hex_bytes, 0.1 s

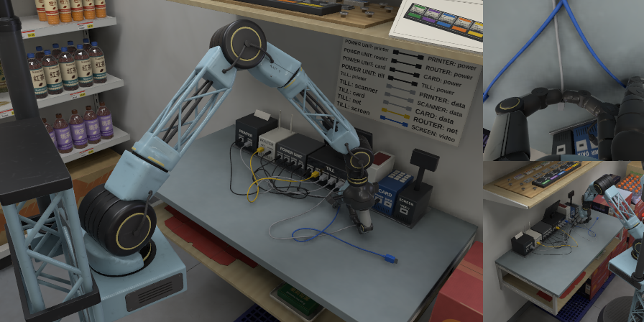R 393 842 1088, 17 98 4, -19 -1 98, 0, tips 0 -14 157, 30 118 163, 0 8 159, -30 113 167. Base. Camera 851, 1 49 87, 100 -2 0

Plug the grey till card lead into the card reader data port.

8227E57F5800800800FFF8008008008007EE80E800800800800800800800800800
